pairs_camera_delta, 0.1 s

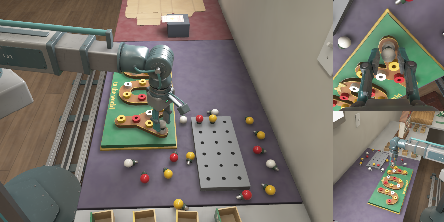R -15 38 871, 1 73 68, -69 50 -53, 34. Base. Camera 1457, 0 -73 -69

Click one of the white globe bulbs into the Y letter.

position x=+0 y=+0 z=+0 rotation rx=+0.1 ry=-0.1 rz=+0.1 grip=+4 | base forward=+0 left=+0 turn_left=+0.0
